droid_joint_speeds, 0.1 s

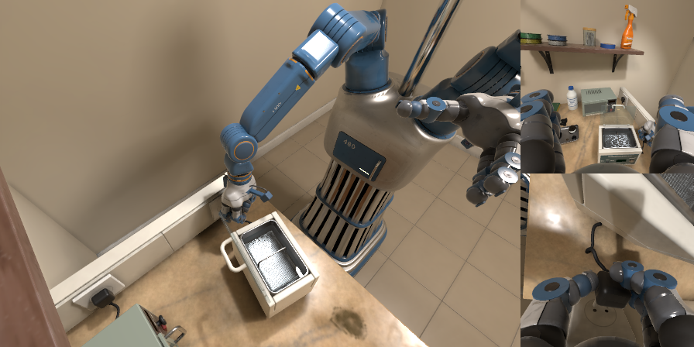R joints -25 74 -43 66 -138 -45 147, 636 -80 101, 17 16 -97, 95 23 20, 18, tips 0 -21 114, 16 12 112, -17 29 118. L joints 10 -4 -2 135 -44 -39 111, 500 215 484, 95 -30 -7, -29 -95 14, 115, tips 0 72 116, 15 -71 117, -15 -71 117. Torso joints 296. Camera 850 229 729, -43 -46 -78, -74 68 0

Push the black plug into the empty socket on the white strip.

[-0.06, 0.47, -0.45, -0.46, 0.05, -0.30, 0.06, 0.97, 0.000, 0.000, 0.000, 0.000, 0.000, 0.000, 0.000, 0.000, 0.000, 0.01, 0.03, -0.01, 0.03, 0.02, -0.05, -0.05, 0.00, 0.000, 0.000, 0.000, 0.000, 0.000, 0.000, 0.000, 0.000, 0.000, 0.017]
